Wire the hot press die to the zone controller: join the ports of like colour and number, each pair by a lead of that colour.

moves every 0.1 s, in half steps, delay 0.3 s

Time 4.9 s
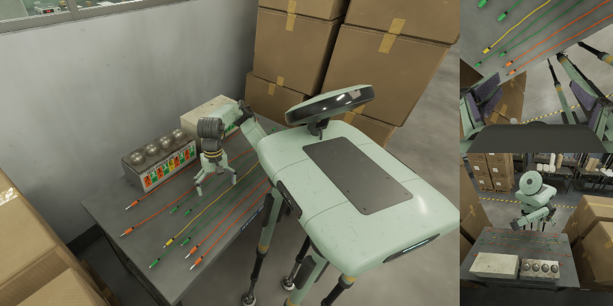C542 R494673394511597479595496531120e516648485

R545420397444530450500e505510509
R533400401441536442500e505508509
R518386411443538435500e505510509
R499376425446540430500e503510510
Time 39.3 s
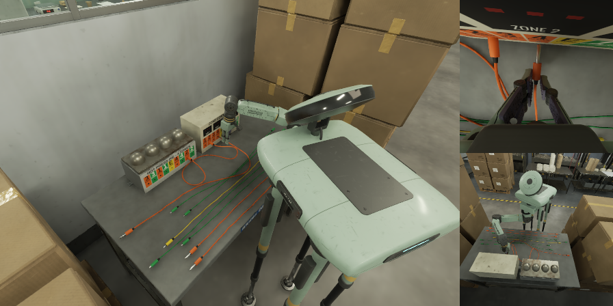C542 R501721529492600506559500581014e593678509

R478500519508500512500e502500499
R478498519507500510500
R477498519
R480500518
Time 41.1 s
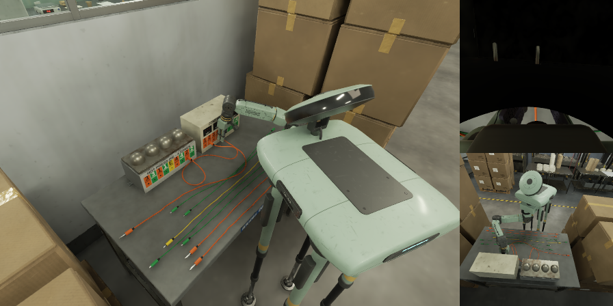C542 R495721534485598511559500581014e591679510

hold
hold
hold
R502500499500500500511
hold
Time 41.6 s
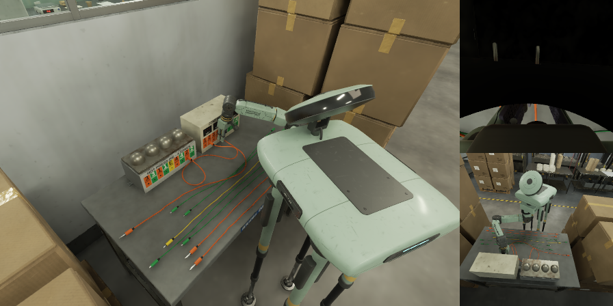C542 R495721534485598511559500580014e591679510

hold
hold
hold
hold
R501492498
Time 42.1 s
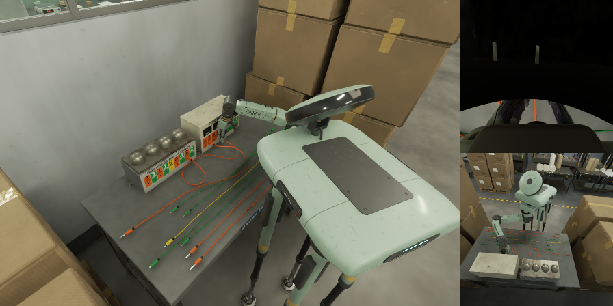C542 R495721534485598511559500580025e591679510

R507472494500498500500
R508456479500496500500
R497454447499488498500
R478462419499482498519e485476500
R454482407499476498500e464480506
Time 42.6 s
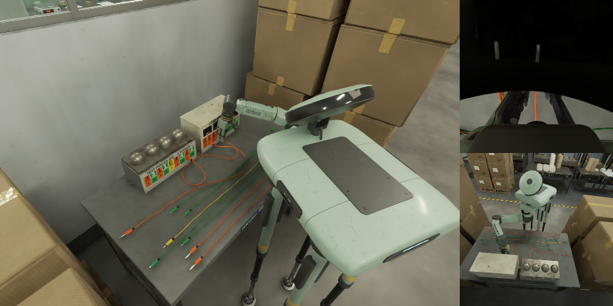C542 R495719533485598511559500581025e592678510

R441496407497474497500e443484511
R434502405497472497500e431488512
R432502403497472497500e426492511
R434500405498472499500e423492508
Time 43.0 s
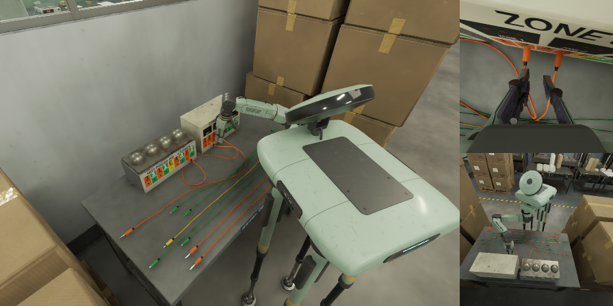C542 R491711518484598509549499587029e588674510

R435500407499472498500e418490503
R434500405499472498500e415492500
R431502401498472499500e407490494
R432502403498472499500
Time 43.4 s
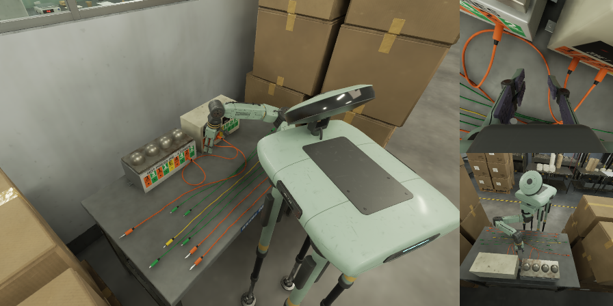C542 R477711498485599505530500595044e573671512

R435500407499472498500
R435500407499472498500
R434500405499472498500e402492471
R434502403499472498500e404490464
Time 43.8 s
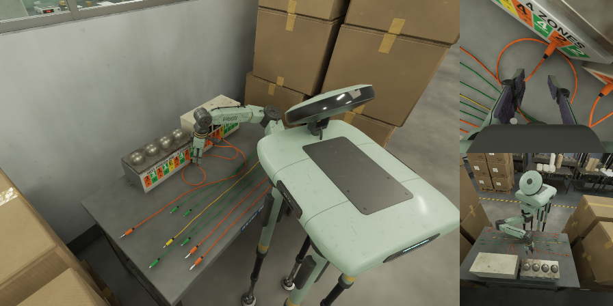C542 R463711477486599501510500600044e553669511

R434500405499472498500e404492457
R434500403499470498500e404498451
R432500403499472498500e406498444
R435502407500472500500e411500439
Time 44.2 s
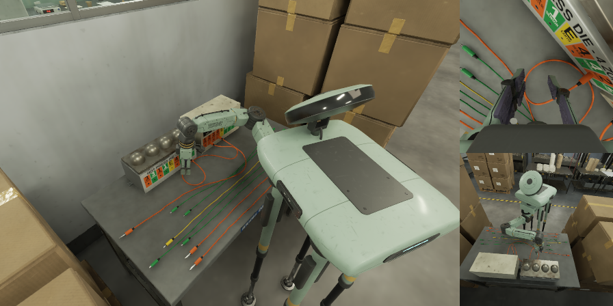C542 R450712457489599499489500599044e533667504

R435502407500472500500e416502433
R434500405502472499500e417502424
R432500405502472499500e419504417
R434500405502472499500e426504411
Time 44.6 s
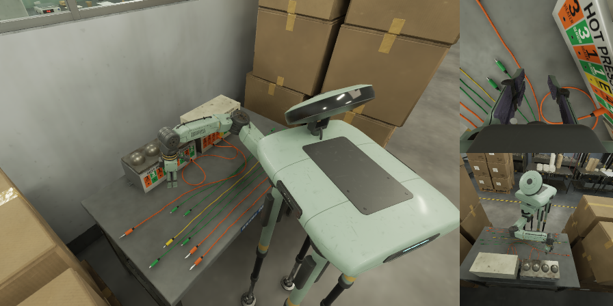C542 R436712437492600497469500595044e512667492

R436502408500474500500e434506409
R432500405500472500500e437506398
R433504407502472499500e442506388
R435514407502472499500e449512382
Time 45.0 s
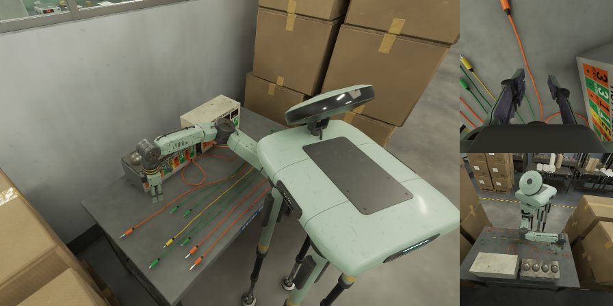C542 R422712416494600496450500587044e495668474

R443524419502476499500e462518392
R462536449501486502500e476520434
R479534477501494502500
R490522495
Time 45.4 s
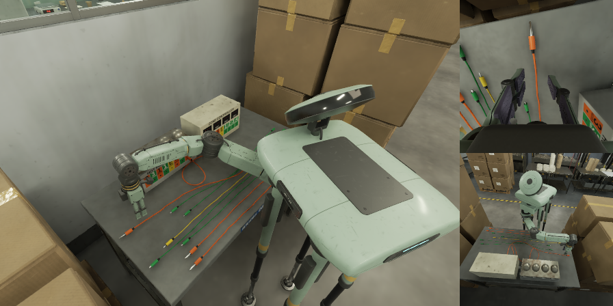C542 R409713396497600496433501574044e483669450

hold
hold
hold
hold
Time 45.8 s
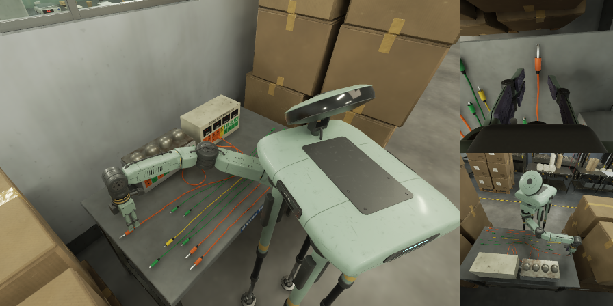C542 R403719388497600497428500570044e479673440

R498510501500500500482
R496524501
R494546500
R494558500499500502500
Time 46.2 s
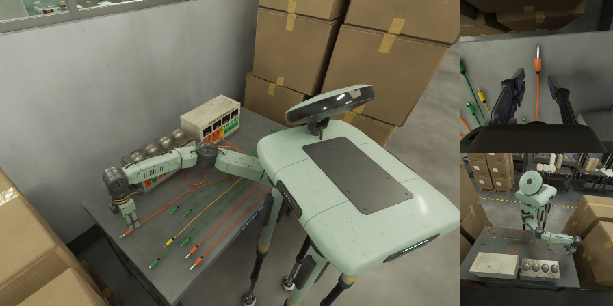C542 R403719388497600497428500570044e479673440

R496552499
R498534499500500500475
R499516498
R500506500
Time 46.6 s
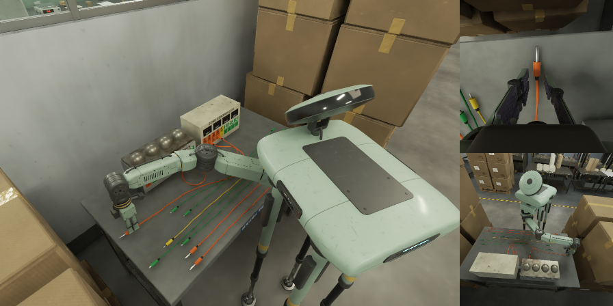C542 R402727388496600496428500570026e479677441

R501504502
hold
hold
R501482502
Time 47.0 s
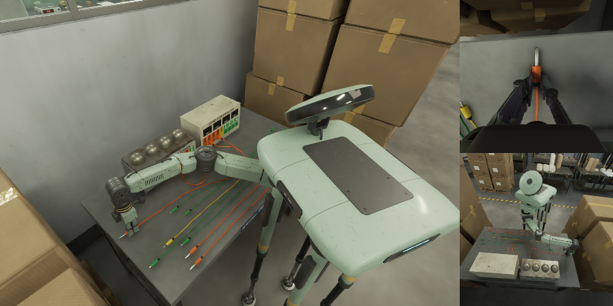C542 R402732388496600496428500569014e478680441

R503460503500504500500e504472499
R507432508500516500500
R516424520500528500500
R531442543500536500500
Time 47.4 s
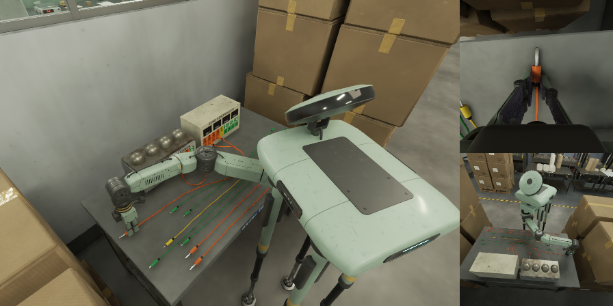C542 R402731388496600496428500570013e478680441

R546468564500538500500e531474583
R554484576499538498500e538480593
R556490577499538498500e544486591
R559494581499540498500e550488592
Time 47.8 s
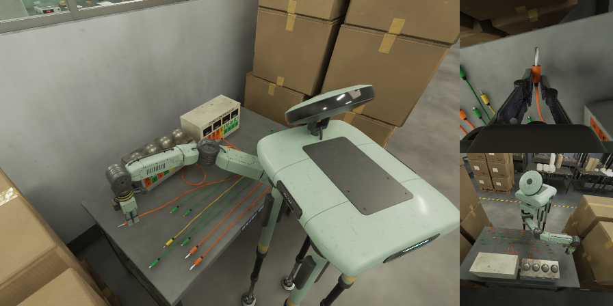C542 R406717393495600497442499581013e481672447

R559496579499540498500e551490583
R556498577499540498500e554490576
R559498579499540498500e557492573
R559498579499538498500e559490566
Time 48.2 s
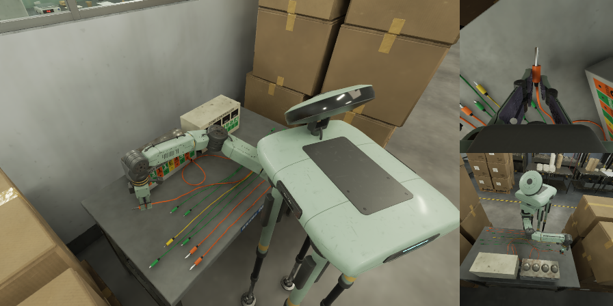C542 R417715409494600498467500594013e490668467

R559500581501538498500e564490562
R557502579499538498500e565492558
R556502577499540498500e568494555
R556502577499538498500e569494551
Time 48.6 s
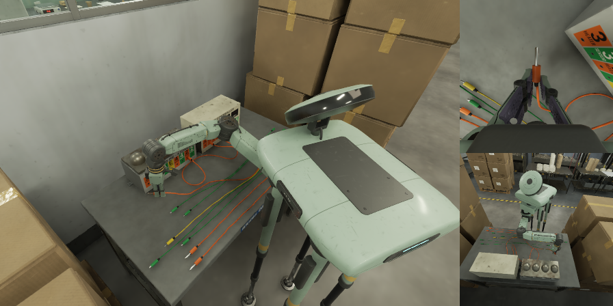C542 R429714426494600500495500600013e502666483

R556502577501538498500e572494546
R557502579501540498500e575494543
R552506577500538500500e571496535
R537514575500538500500
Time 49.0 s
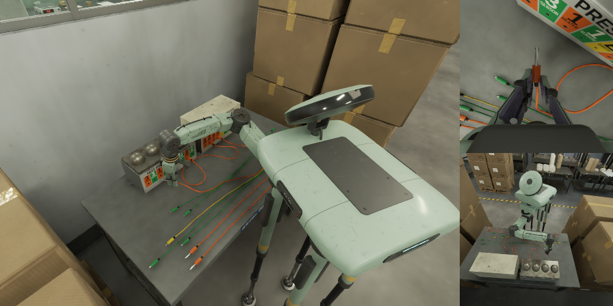C542 R441714443494600501523500597013e517665495

R520524569499536498500
R500530556499530498500
R485528536502520499500
R486518517502510499500
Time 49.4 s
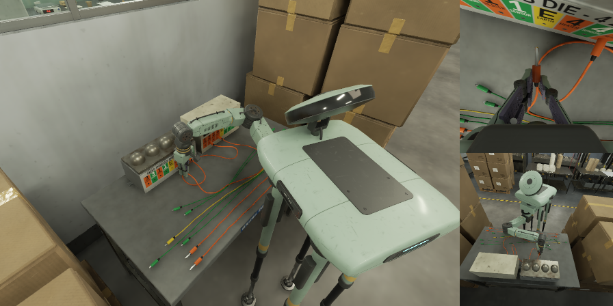C542 R451716459495600503550500587013e532664503

hold
hold
hold
R494498502
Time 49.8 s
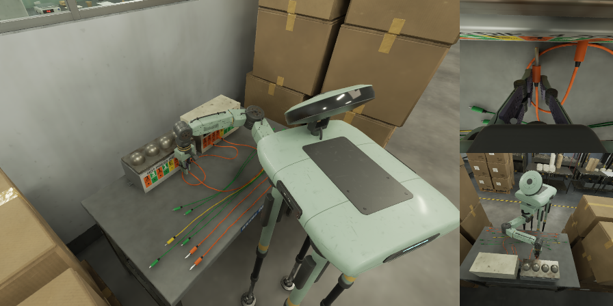C542 R450721467497600503563500577013e533667505

R487498504
R481500512
R476500517e488500495
R475500522e488500495
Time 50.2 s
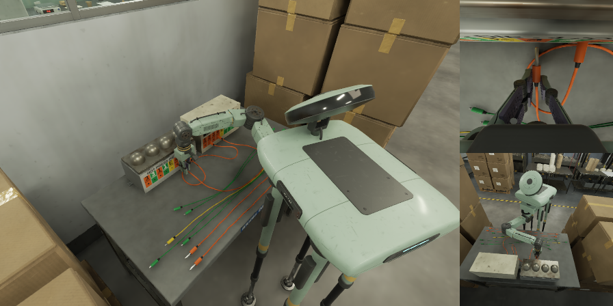C542 R450721468496600504563500577013e533667505

R475500522501500502500e488500495
R475500522
R475500520
R475500522
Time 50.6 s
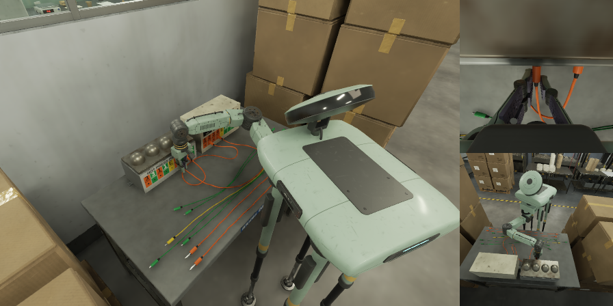C542 R445721471497600503563500577013e530667503

R478500519
hold
hold
R495500504
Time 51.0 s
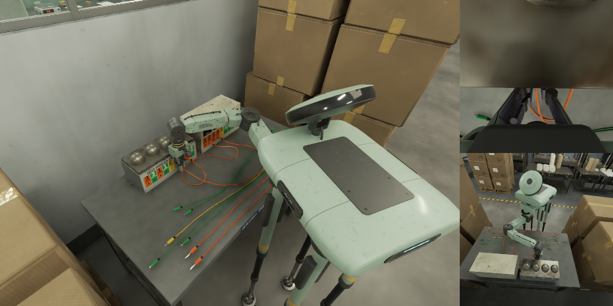C542 R443721473498600502563499577013e528668503

R502500499
R503500497
hold
hold
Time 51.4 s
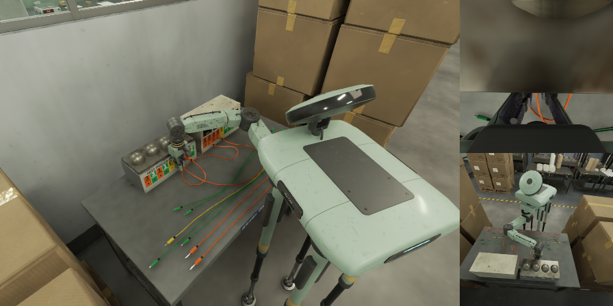C542 R442721473498600502563500577013e528668503

R501500498500500500511
hold
hold
hold
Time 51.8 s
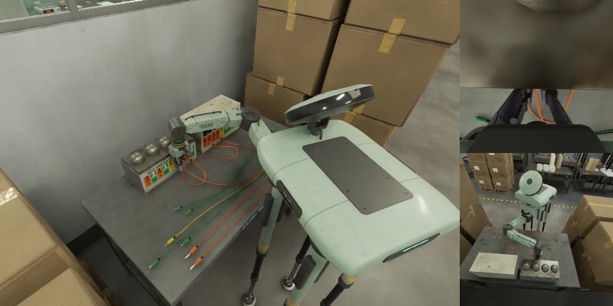C542 R442721473496600503563500577013e529668503

R502490499
R503472497500498500500
R510458485500490500500e505476494
R519454465500478500500e507474494
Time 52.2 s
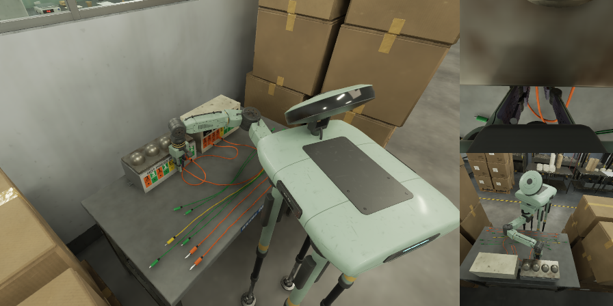C542 R443721473496600503563500577025e529668503

R522464448500468500520e503482495
R515482439500464500500e492494494
R508496435499464498500e481500491
R505502432499462498500e474504489
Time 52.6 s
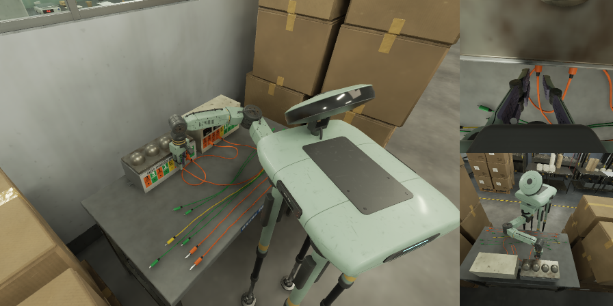C542 R445714469495600503557500582025e530664502

R505502432500462500500e474504489
R505502432500464500500e473504487
R505500432500464500500e471506486
R505500432500462500500e470504484
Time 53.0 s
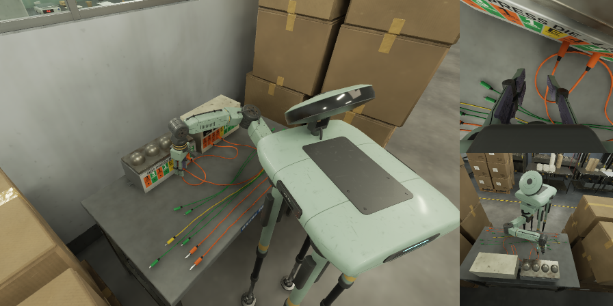C542 R447712456495600502533500594045e527663500

R504502434500464500500e470504484
R503502432498464499500e467504480
R503502432498464499500
R505504432500462500500
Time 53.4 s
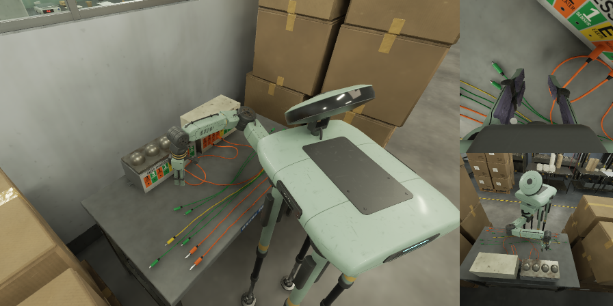C542 R449712441494600501506499600045e521664497

R504510436500462500500
R503520445500464500500
R502530458500468500500
R501532477500476500500e486516494
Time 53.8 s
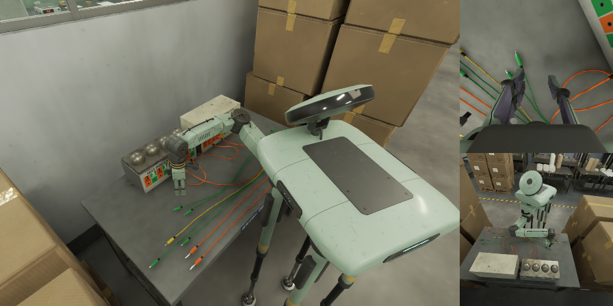C542 R450712427495600499479500598045e514665493

R501526489498486501500e493512498
R499512498498494501500e501506502
hold
hold
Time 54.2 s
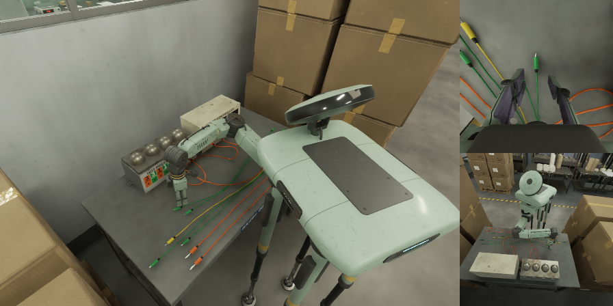C542 R450718418495600499457499590045e508669489

hold
R498512501500500500479
R496524501
R494544500
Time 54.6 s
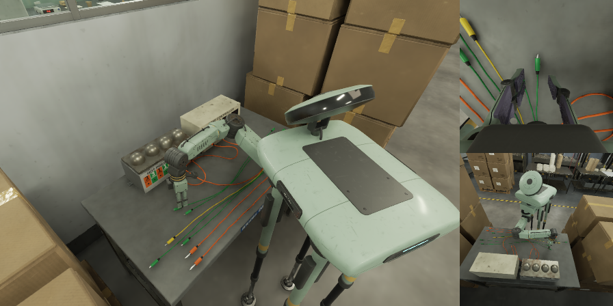C542 R450719418495600498455500589045e508669490

R494556500
R496548499
R498532501500500500477e498510501
R500516500
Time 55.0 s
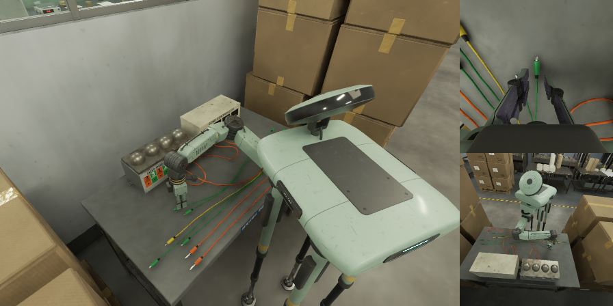C542 R449726418495600498455500589024e508672490

R500508500
hold
hold
hold
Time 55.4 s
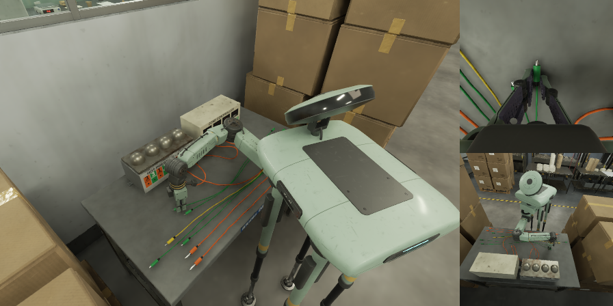C542 R449732418496600498455500589012e507675490

R499482502500502500500
R501458504500504500500
R502424508500514500500
R505404515500524500500e515446495
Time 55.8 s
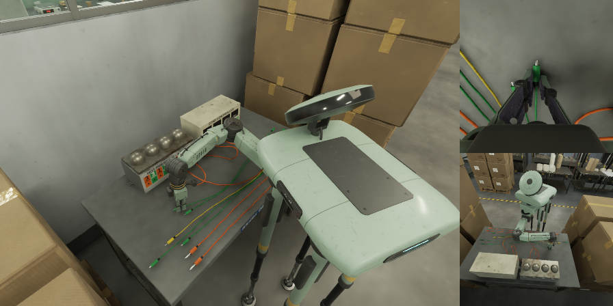C542 R449732418496600498455500589011e507675490

R505404532500532500500e525442501
R508414548499538498500e534450509
R509434560499540498500
R510454564500538500500
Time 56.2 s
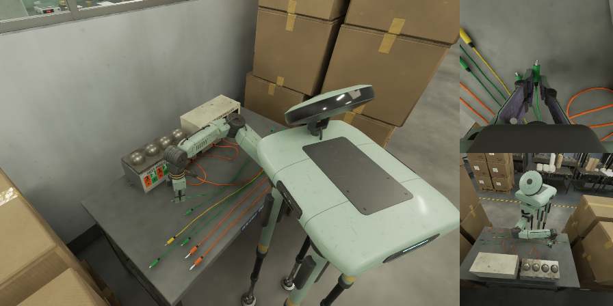C542 R449715420495600498466500594011e509669490

R512470567502538499500
R511484572502540499500
R511498574500540500500e549492525
R512510578500538500500e552496527
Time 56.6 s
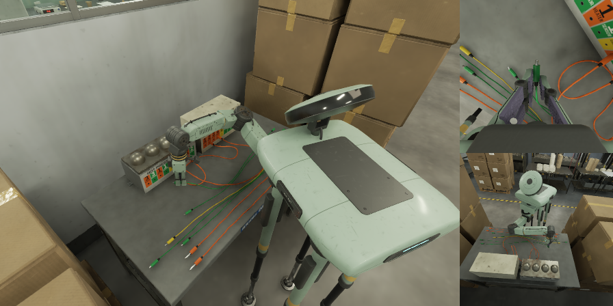C542 R451702433495600499494500600011e517661494

R514522581500538500500e550506527
R514532583500538500500e550514527
R512542584502538499500e547516526
R510548585502538499500e542518523
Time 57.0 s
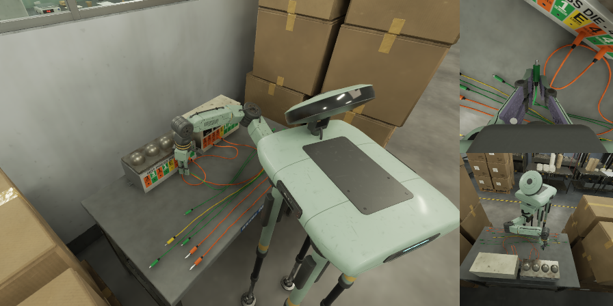C542 R454703449495600501523500597011e528659499

R501552581500536500500e533522520
R490552574500534500500e519524513
R481546556502526499500e502522508
R479534533502516499500e492514502
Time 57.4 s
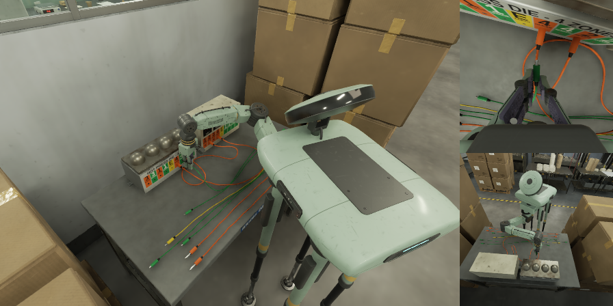C542 R456712467496600502549500587011e538662505

R484520517
R493506506501502502500
hold
hold
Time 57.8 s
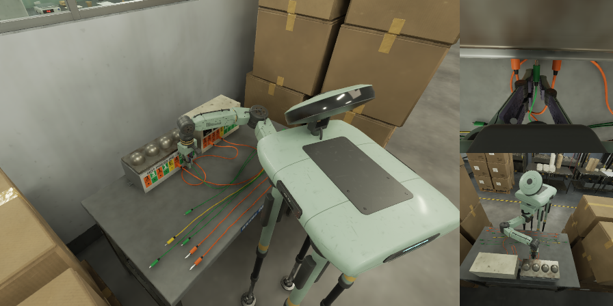C542 R452721477497600503563499577011e539667507

R496500501
R491500505
R486500510
R483500513
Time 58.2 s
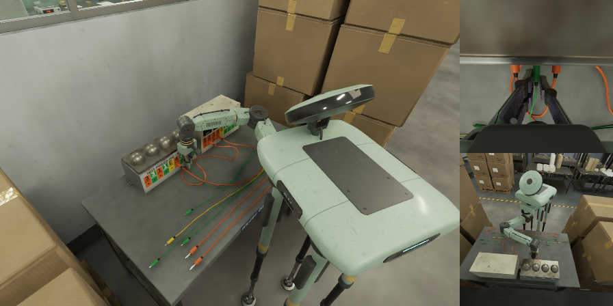C542 R452721478496600503563500577011e539667507

R483500513
R485500513
R485500513
R485502513
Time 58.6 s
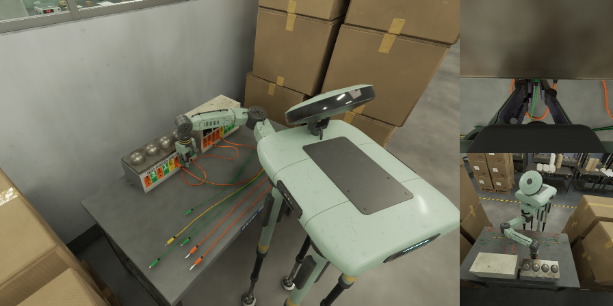C542 R449721479497600503563500577011e537668506

R485502513
hold
hold
R497500503
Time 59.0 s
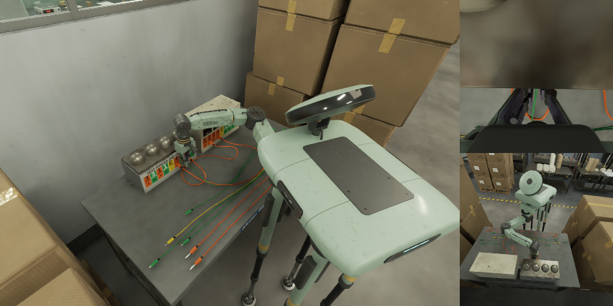C542 R448721480498600502563500577011e535668506

R501500498
R503500497
hold
hold
R500500500500500500500
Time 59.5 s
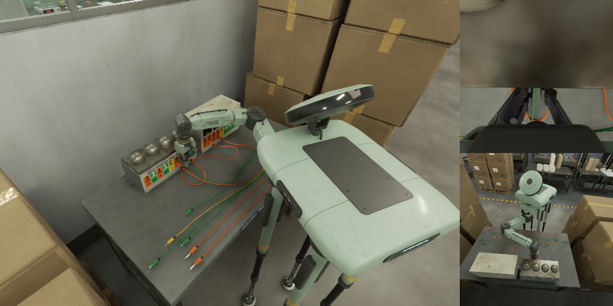C542 R448721480496600503563500577011e536668506

hold
hold
hold
R502500499500500500512
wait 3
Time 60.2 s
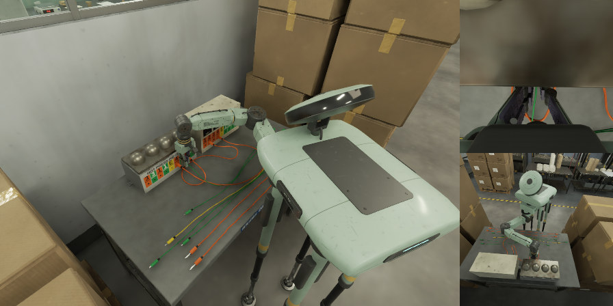C542 R448721480496600504563500577011e536668506

hold
hold
R499492498
R503472495500502500500
R518456497500510500500
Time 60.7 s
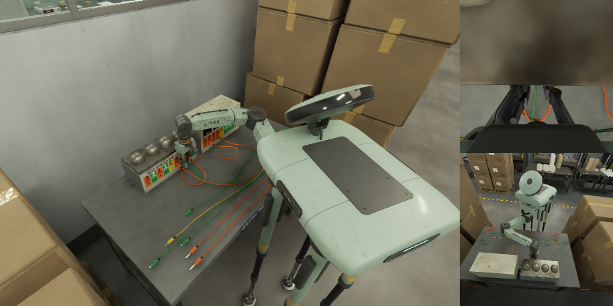C542 R449721480496600504563500577023e537668506

R545454505500524500500
R571464521500532500521e570472511
R588482543500532500500e592480515
R593494560500532500500e600492514
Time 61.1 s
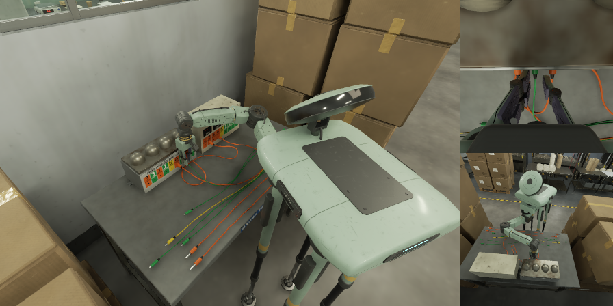C542 R451715480496600504567500574023e538666506

R593500569500530500500e603502511
R593502569500528500500e602504506
R593502567499528498500e598504500
R593502569499530498500e596506495
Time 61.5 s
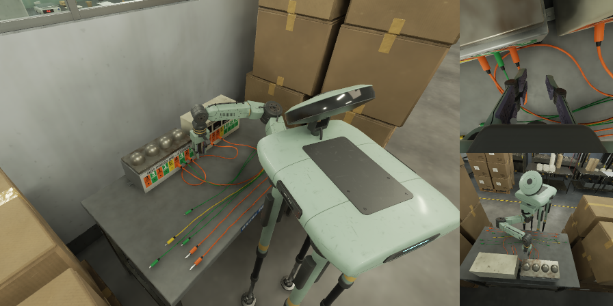C542 R469711490496600505583500556040e556662509

R594502570502528499500e594504487
R596502570502528499500e595508482
R593500567500528500500e586506479
R591500567499528498500e579506477
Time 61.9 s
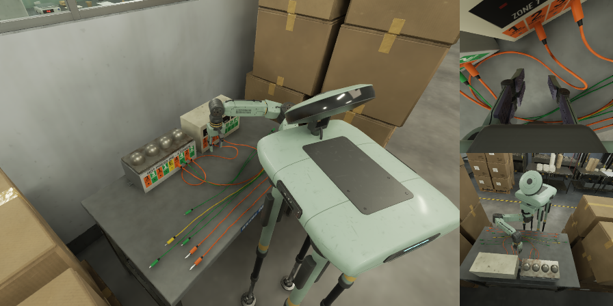C542 R489711504497600506593501537044e577663509

R591500569501528498500e574508474
R593502569502530499500e571508471
R596500570502530499500e566506468
R593500567502528499500e556502469
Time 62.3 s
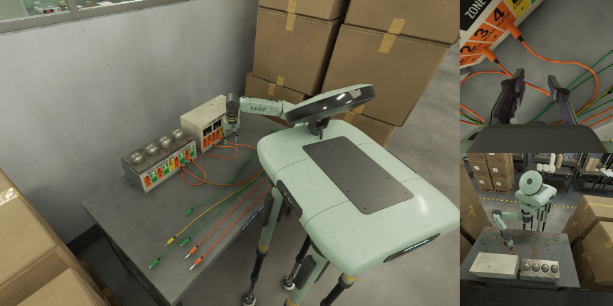C542 R509712519498600506598501518044e596665505

R593502567501528498500
R593502567501528498500
R593502569502528499500e540506474
R591500569502528499500e533502476
